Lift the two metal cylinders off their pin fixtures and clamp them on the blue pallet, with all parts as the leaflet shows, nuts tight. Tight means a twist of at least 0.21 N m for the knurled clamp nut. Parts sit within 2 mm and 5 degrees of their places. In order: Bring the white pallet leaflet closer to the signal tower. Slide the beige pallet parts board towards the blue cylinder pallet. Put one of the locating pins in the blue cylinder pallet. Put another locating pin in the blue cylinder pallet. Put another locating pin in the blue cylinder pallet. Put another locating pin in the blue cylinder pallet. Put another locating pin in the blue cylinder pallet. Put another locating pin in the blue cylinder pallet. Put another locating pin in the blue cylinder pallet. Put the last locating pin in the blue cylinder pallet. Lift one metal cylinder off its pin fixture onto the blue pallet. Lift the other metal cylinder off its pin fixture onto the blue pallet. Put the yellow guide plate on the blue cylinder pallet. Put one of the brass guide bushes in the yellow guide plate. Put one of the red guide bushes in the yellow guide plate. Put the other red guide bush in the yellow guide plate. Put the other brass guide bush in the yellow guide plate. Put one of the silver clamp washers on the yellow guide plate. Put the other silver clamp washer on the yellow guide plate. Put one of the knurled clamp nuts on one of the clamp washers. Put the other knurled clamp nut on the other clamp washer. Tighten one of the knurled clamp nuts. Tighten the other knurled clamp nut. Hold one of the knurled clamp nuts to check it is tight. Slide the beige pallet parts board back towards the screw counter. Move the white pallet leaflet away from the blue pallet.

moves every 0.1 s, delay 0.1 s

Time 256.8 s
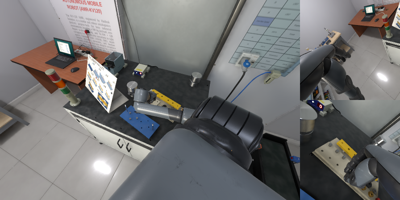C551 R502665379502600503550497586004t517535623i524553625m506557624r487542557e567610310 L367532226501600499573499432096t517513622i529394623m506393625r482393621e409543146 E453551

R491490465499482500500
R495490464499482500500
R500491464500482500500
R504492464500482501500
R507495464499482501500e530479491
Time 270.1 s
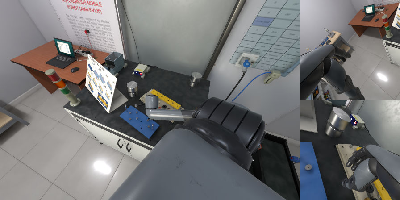C551 R502671376500600503499497600032t517523624i526571624m506571625r487540566e581601309 L367532226501600499573499432096t517513622i529394623m506393625r482393621e409544146 E453551

R504500553
R503502552
R502504544
R502506534
R501509520
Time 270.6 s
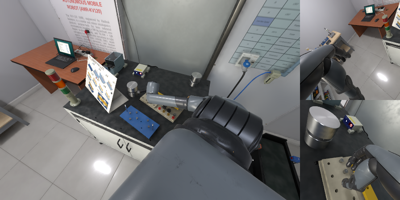C551 R504672405500600503499497600032t517522624i526571624m506571625r487540566e571600321 L367532226501600499573499432096t517513622i529394623m506393625r482393621e409544146 E453551

R500510509
R501507502
hold
hold
R500500500
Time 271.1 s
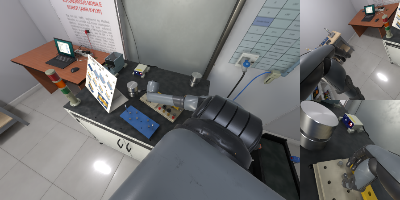C551 R504675410500600503499497600032t517522624i526571624m506571625r487540566e567601323 L367532226501600499573499432096t517513622i529394623m506393625r482393621e409544146 E453551

R500501500t500504500i500498500m500497500
R500504500t500506500i500496500m500495500
R500508499m500495500
R500509499t500505500i500496500m500495500
R500509500t500505500i500496500m500495500
R501507501i500496500m500495500
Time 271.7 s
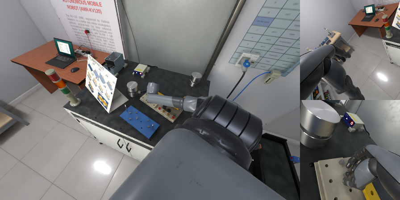C551 R504678409500600503499497600021t517528624i525567624m506566625r487540566e566602322 L367532226501600499573499432096t517513622i529394623m506393625r482393621e409544146 E453551

R501505500t500505500i500496500m500495500
Rt500505500i500496500m500495500
Rt500505500i500496500m500495500
Rt500506500i500495500m500495500
Rt500502499i500495500m500499499
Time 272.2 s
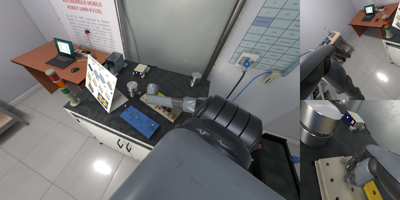C551 R504680410499600503499497600010t517533624i525561625m506559625r487540566e565603322 L367532226501600499573499432096t517513622i529394623m506393625r482393621e409544146 E453551

Ri500495500m500500499
Rt500508497i500499499m500497498
Rt501513496i500497498m500494498r500500498
Rt502518495i500496498m500492498r500500497
R500500500t502516496i500494498
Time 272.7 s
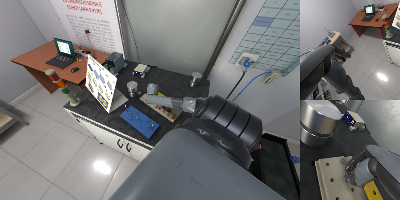C551 R505680409499600503499497600006t516535624i524558625m506557624r487540566e565603322 L367532226501600499573499432096t517513622i529394623m506393625r482393621e409544146 E453551

Rm500493497r500500497
Rt501514496r500500497
R500500501
R500495501r500500497
R500489500
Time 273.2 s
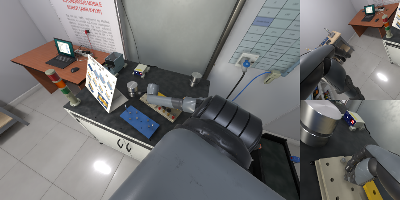C551 R505680409500600503499497600004t517536624i525558625m506556625r487540561e565603322 L367532226501600499573499432096t517513622i529394623m506393625r482393621e409544146 E453551

R499482497e510491503
R498478492t502514495r500501498
R495483476
R493490460
R491495452i499493497r500501499
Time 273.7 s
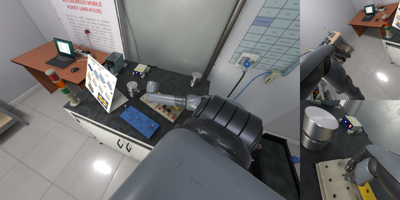C551 R503672404500600503499497600004t517537624i525559625m506557625r487541558e571600321 L367532226501600499573499432096t517513622i529394623m506393625r482393621e409544146 E453551

R490497451
R489499451e511504484
R489500451e509504485
R490501451e507506483
R490500450e506508482
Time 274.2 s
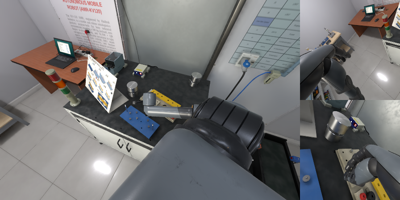C551 R499670381500600504499496600004t517537624i525558624m506556625r487542557e578602312 L367532226501600499573499432096t517513622i529394623m506393625r482393621e409544146 E453551

R490500450e504508483
R490500451
R490501452
R490503454
R492505463
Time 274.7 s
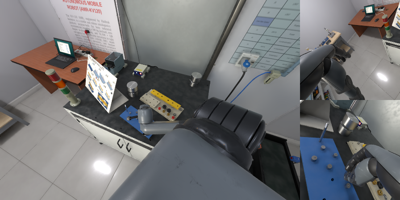C551 R493671352500600503499497600004t517537624i525559624m506556625r487542557e579607302 L367532226501600499573499432096t517513622i529394623m506393625r482393621e409544146 E453551

R494507472e498505491
R496508482e498503496
R498509492
R500507497
R500503499499500501500
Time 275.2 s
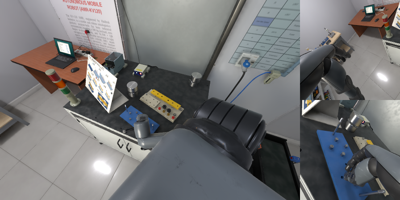C551 R490675339500600503499497600004t517537624i525559624m506556625r487542557e578610297 L367532226501600499573499432096t517513622i529394623m506393625r482393621e409544146 E453551

hold
R500499500500500500500
hold
R500500500
R500502499
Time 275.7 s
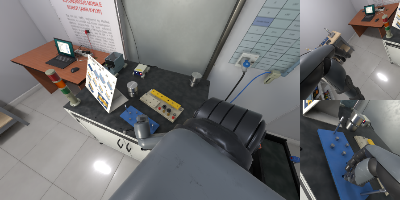C551 R490675338500600503499497600004t517537624i525559624m506556625r487542557e578610297 L367532226501600499573499432096t517513622i529394623m506393625r482393621e409544146 E453551

R500504498
R500505498
R500505499
R500504500
R500504500
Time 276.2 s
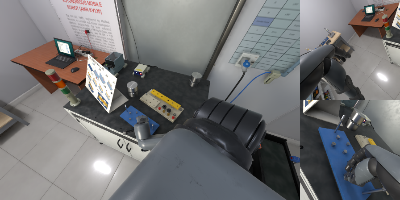C551 R490677338500600503499497600004t517537624i525559624m506556625r487542557e577611296 L367532226501600499573499432096t517513622i529394623m506393625r482393621e409544146 E453551

R500504500t501513496r500501499
R500504500
R500504500
R500504500
R500503500
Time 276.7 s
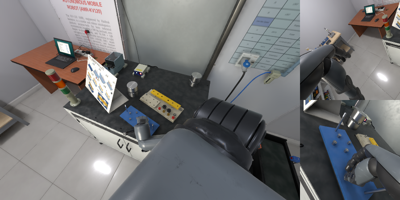C551 R490679338500600503499497600004t517536624i525558624m506556625r486543556e577611296 L367532226501600499573499432096t517513622i529394623m506393625r482393621e409544146 E453551

hold
hold
Rt500507498i500497499m500496498
R500500500t500499500i500499500m500499500
Ri500501500m500501500
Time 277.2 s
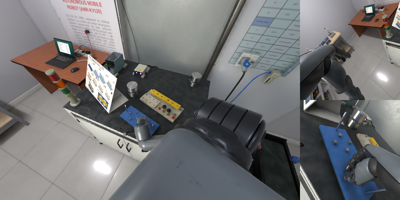C551 R489680338500600503499497600005t517536624i525558624m506556625r486543556e577611296 L367532226501600499573499432096t517513622i529394623m506393625r482393621e409544146 E453551

R500498500t500498500i500502500m500502500
R501494500t500498500i500502500m500503500
R501490501t500498500i500503500m500503500
R501485507t500492500i501508500m500509500r500498504
R501481515t500489499i501512500m500512499r500497506
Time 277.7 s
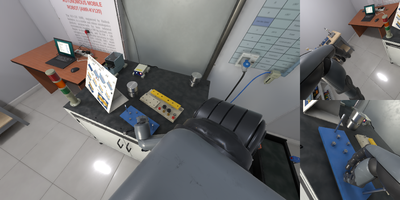C551 R490677338500600503499497600012t517533624i525562624m506560625r486543556e578611296 L367532226501600499573499432096t517513622i529394623m506393625r482393621e409544146 E453551

R502485531500499500500i501509500r500498507e503492516
R504492545500498500500i500503500r500499506e501490522
R505497552500498500500t500498500m500501500r500500504e499490523
R505498552i500499500r500500503e496491521
R505499552500499500500e494492521
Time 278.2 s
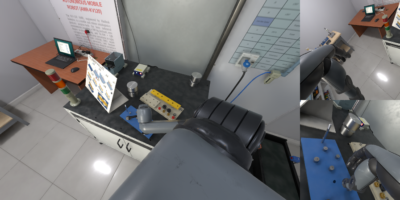C551 R491671356500600503496497600032t517523623i526571624m506571624r487540565e578606304 L367532226501600499573499432096t517513622i529394623m506393625r482393621e409544146 E453551

R505500552500498500500e493492521
R505500551501498500500e491493520
R505499553501498500500
R505500552
R505500552500498500500
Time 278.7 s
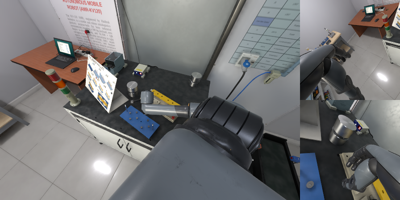C551 R494671387500600503493497600032t517522623i526571624m506571624r487540566e574602316 L367532226501600499573499432096t517513622i529394623m506393625r482393621e409544146 E453551

R504501552
R504502550501499500500
R504504541501499500500
R503506531501499500500
R502509519501499500500
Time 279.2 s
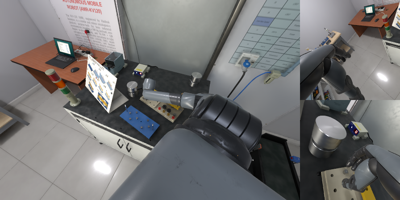C551 R497672412499600502491498600032t517522623i526571624m506571624r487540566e564600325 L367532226501600499573499432096t517513622i529394623m506393625r482393621e409544146 E453551

R501510509
R500507502
hold
hold
hold
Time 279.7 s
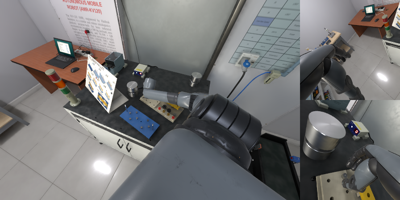C551 R497675416499600503490497599032t517522623i526571624m506571624r487540566e559601327 L367532226501600499573499432096t517513622i529394623m506393625r482393621e409544146 E453551

R500504500t500505500i500496500m500496500
R500509500
R500510500i500496500m500496500e496501501
R500509500t500504500i500496500m500496500
R500506500t500504500i500496500m500496500
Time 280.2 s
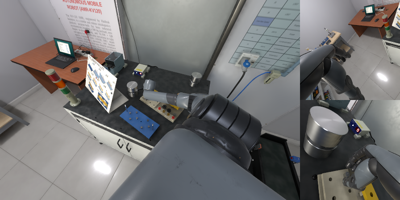C551 R497678416499600503490497599024t517527623i525567624m506567624r487540566e558602327 L367532226501600499573499432096t517513622i529394623m506393625r482393621e409544146 E453551

R500505499i500496500m500496500
Rt500504500i500496500m500495500
Rt500504500i500496500m500496500
Rt500504500i500496500m500495500
Rt500505500i500495500m500495500
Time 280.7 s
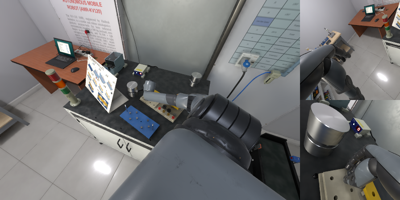C551 R497680416499600503490497599013t517532624i525561625m506561624r487540566e557602327 L367532226501600499573499432096t517513622i529394623m506393625r482393621e409544146 E453551

Rt500505500i500495500m500495500
Rt500504500i500495500m500498500
Rt501505498i500499499m500499499
Rt501510497i500497498m500497498r500500498
Rt502514495i500495497m500494497r500500497
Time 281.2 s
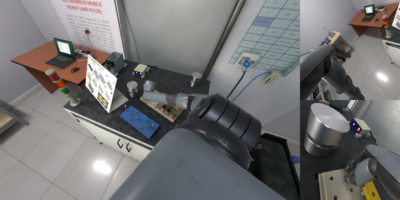C551 R497680416499600503490497599007t517534624i524557625m506557625r487540566e557602327 L367532226501600499573499432096t517513622i529394623m506393625r482393621e409544146 E453551

Ri499494498
Rt501513496i499494498m500493497r500500497
Rr500500497
R500498501t501512496i499493498
R500493501r500500497
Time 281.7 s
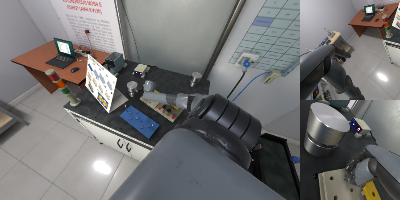C551 R497680416499600503490497599005t517536623i524557624m506557624r487540562e557602327 L367532226501600499573499432096t517513622i529394623m506393625r482393621e409544146 E453551

R500486499
R500480494
R498479483500501500500r500501498
R496485467500503500500
R494492454499504500500
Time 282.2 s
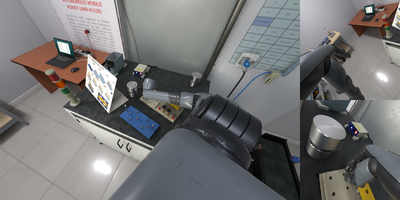C551 R497673413499600504491496600005t517536623i524557625m506557624r487541559e562600326 L367532226501600499573499432096t517513622i529394623m506393625r482393621e409544146 E453551

R493497448499504500500r500501498e518505483
R493499448500504500500e515506483
R493500448500504500500e512508481
R492501447499504500500e509510480
R493501447499504500500e506510480
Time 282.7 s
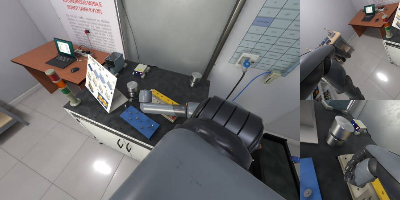C551 R493670384500600504499496600005t517536623i524557625m506557624r486542556e571603316 L367532226501600499573499432096t517513622i529394623m506393625r482393621e409544146 E453551

R493501447500504500500e504511480
R493502449500504500500e502511480
R493503453499504500500e500511482
R494505461499503500500
R496508472499502500500
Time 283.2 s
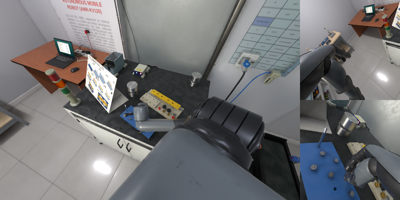C551 R489671357500600503506497600005t517536623i524557625m506557624r486542556e574609306 L367532226501600499573499432096t517513622i529394623m506393625r482393621e409543146 E453551

R498510483
R499509492
R499505497
hold
hold
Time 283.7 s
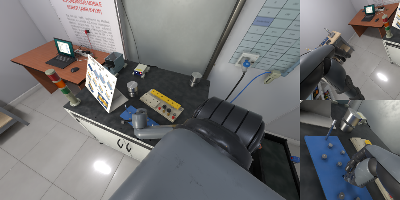C551 R488675350500600503507497600005t517536623i524557625m506557624r486542556e573611302 L367532226501600499573499432096t517513622i529394623m506393625r482393621e409543146 E453551

hold
R500502500
R500504500
R500504500t500512496r500501500
R500504500
R500505500
